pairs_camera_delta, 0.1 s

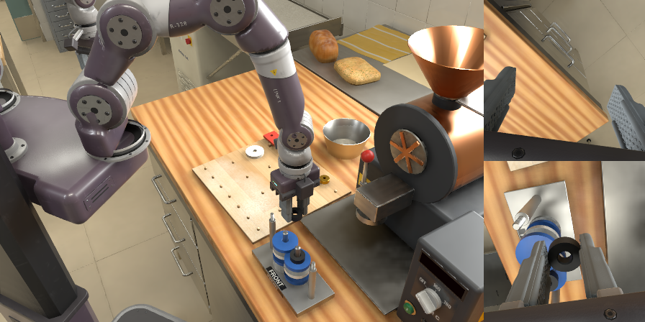R 118 112 951, 6 77 63, 88 -34 33, 32. L -381 -234 1171, 6 78 63, -89 -24 38, 94. Base. Camera 847, -7 -77 -63

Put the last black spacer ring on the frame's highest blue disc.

R: position x=-21 y=+15 z=-28 rotation rx=+0.0 ry=-0.1 rz=+0.1 grip=-32 | L: position x=+0 y=+0 z=+0 rotation rx=+0.1 ry=+0.1 rz=-0.1 | base forward=+0 left=+0 turn_left=+0.0
